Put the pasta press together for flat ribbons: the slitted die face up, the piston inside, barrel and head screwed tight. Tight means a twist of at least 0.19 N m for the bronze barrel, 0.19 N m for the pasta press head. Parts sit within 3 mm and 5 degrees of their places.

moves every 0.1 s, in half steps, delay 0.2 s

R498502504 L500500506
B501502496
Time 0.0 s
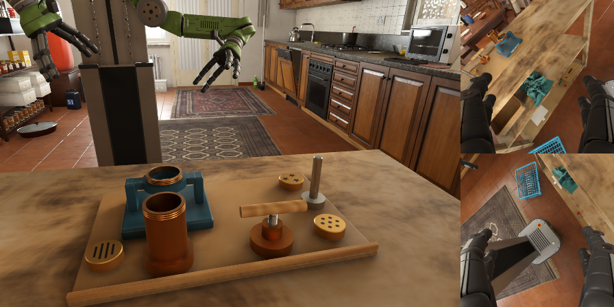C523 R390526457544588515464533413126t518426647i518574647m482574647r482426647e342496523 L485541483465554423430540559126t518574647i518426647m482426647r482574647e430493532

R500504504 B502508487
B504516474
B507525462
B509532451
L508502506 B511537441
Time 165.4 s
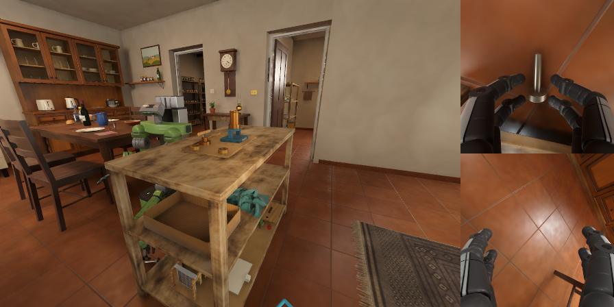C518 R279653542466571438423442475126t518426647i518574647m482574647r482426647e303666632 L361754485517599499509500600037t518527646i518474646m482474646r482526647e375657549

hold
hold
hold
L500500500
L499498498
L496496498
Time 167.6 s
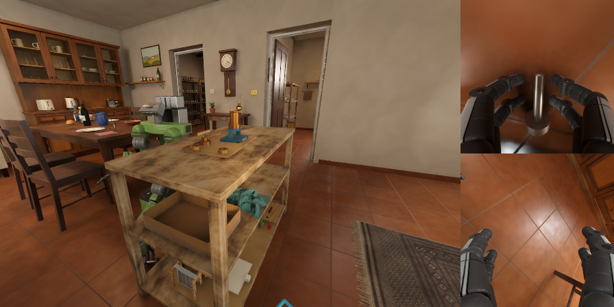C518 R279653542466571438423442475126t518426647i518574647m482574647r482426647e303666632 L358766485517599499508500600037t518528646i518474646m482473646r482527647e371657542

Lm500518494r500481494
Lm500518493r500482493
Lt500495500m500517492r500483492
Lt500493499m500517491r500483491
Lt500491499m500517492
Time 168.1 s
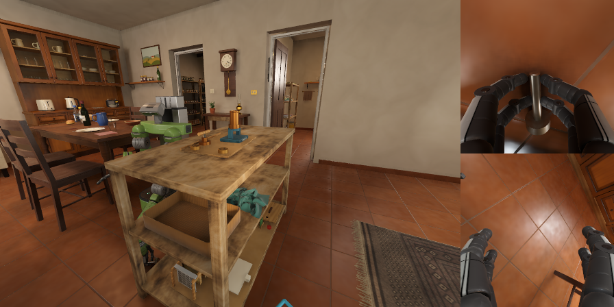C518 R279653542466571438423442475126t518426647i518574647m482574647r482426647e303666632 L358766484516599498507501600017t518511647i518478648m482486644r482512644e371658542

Lt500490499r500484492
Lt500491499
Li500506499m500518491
L502508506t500494498
hold
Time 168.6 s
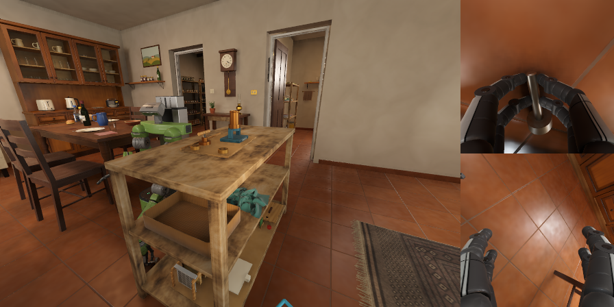C518 R279653542466571438423442475126t518426647i518574647m482574647r482426647e303666632 L358766485516599498507501600012t518505648i518477648m482486644r482510643e371658543

hold
L502502506
L502494506
L502482506
L501472502
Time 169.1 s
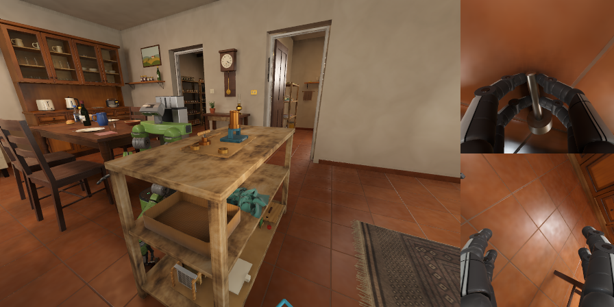C518 R279653542466571438423442475126t518426647i518574647m482574647r482426647e303666632 L358765485517599499508500600012t518506648i518477648m482486643r482510642e372658543

L500480500m500517492
Lt500493497m500516492r500490495
Lm500512494r500492496
hold
Lt500495498m500494505r500507505
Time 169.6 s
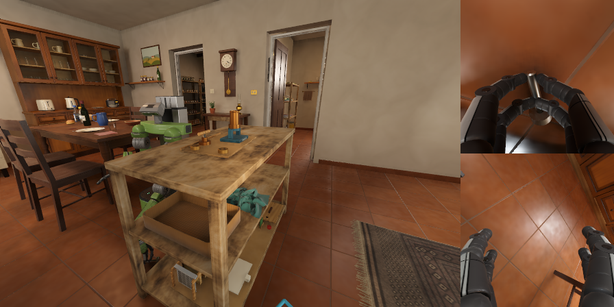C518 R279653542466571438423442475126t518426647i518574647m482574647r482426647e303666632 L358762485517599499508500600012t518505648i518478648m482492641r482503639e372657545

Lm500482506r500518507
Lt500495498m500482505
Lm500485502r500516503
Lm500489501r500514501
L500498500r500511501
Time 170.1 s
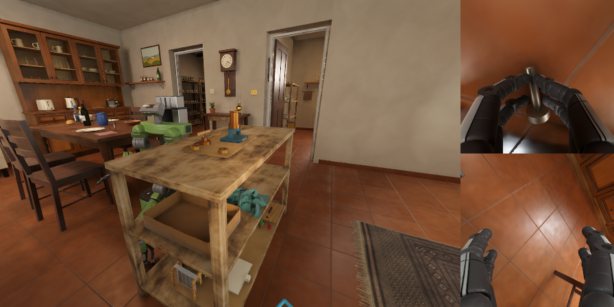C518 R279653542466571438423442475126t518426647i518574647m482574647r482426647e303666632 L358762485517599499508500600001t519500646i518483647m482477646r482518646e372657545

hold
hold
hold
hold
L504498499500496503500t500520501i500498500m500512500r500488500
L508496497500494503500t500525501i500492500m500507500r500494500
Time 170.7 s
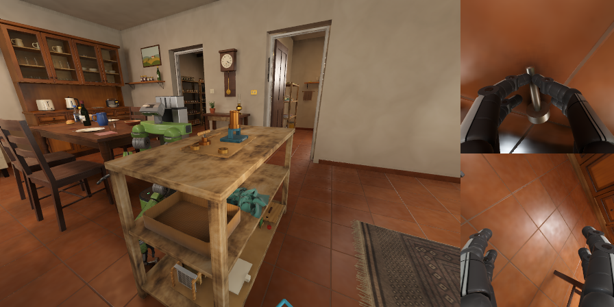C518 R279653542466571438423442475126t518426647i518574647m482574647r482426647e303666632 L358762485517599499508500600000t519499646i518483647m482469647r482531647e372657545

L508496497500492503500t500524501i500490500m500502500r500498500
L509496498500492503500t500513500
L509498498500492503500
L509498498500492503500
L509496498500492503500
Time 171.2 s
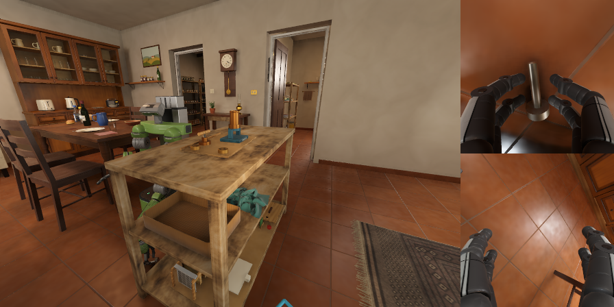C518 R279653542466571438423442475126t518426647i518574647m482574647r482426647e303666632 L360761485514599500501500600036t519526647i518474647m482473647r482526647e374657545

L509496498500492503500
L508496497500492503500
L508496497500492503500
L509496498500494503500
L507496500500494503500
